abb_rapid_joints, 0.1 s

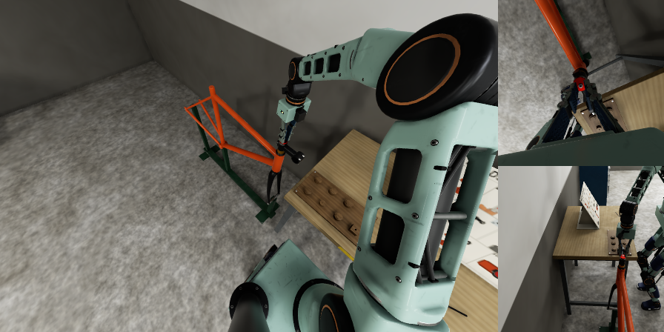R joints -37 42 18 82 -14 59 -19, 408 430 150, 0 0 -100, 98 -22 0, 17. Torso joints 392. Base. Camera -32 185 684, 36 39 -85, 73 -68 0
MoveAbsJ [-36.9,41.5,18.0,82.1,-13.6,58.6,-19.4], vmax, fine, tool0;
g_MoveTo 16.8;
Set_torso [392.3];
Set_base [0.0,0.0,0.0];

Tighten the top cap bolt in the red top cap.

MoveAbsJ [-32.8,42.8,24.6,81.9,-19.0,59.7,-45.4], vmax, fine, tool0;
Set_base [0.0,0.1,0.0];
